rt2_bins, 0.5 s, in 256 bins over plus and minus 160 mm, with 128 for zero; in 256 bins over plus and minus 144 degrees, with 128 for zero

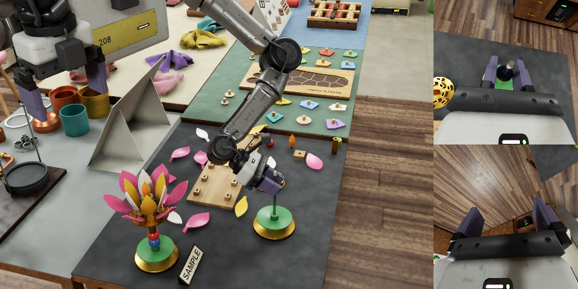R 470 -391 649, 0 0 -100, 0 100 0, 94. L 463 140 154, 78 36 -50, 42 -91 0, 31. Base. Camera 1073 -701 975, -58 60 -55, 74 68 -5

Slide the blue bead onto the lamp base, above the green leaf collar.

0 128 128 128 128 128 128 0 128 128 72 128 128 128 194 128 128 128
